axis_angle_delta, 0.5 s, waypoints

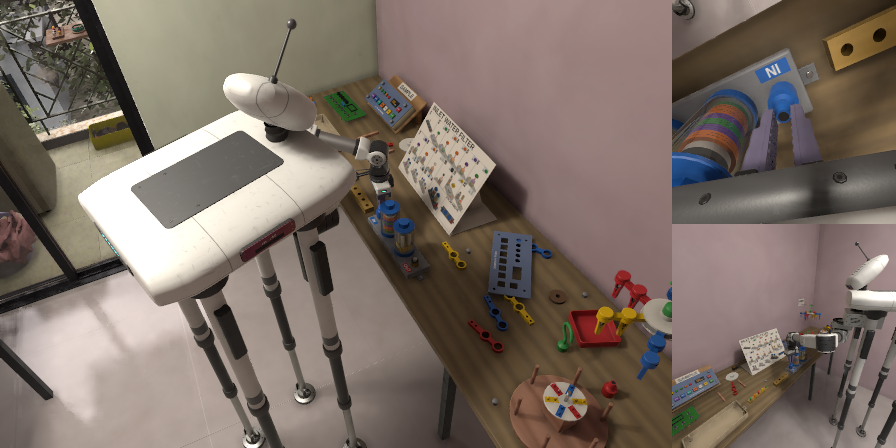R 578 104 96, 1 1 -100, 49 87 1, 15. Base. Camera -323 -890 1334, 41 58 -70, 76 -65 -10

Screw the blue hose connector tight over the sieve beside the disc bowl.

rotation: 0.01 0.02 -1.00 6.1; gripper: 2.8
base: 0.0 0.0 0.0
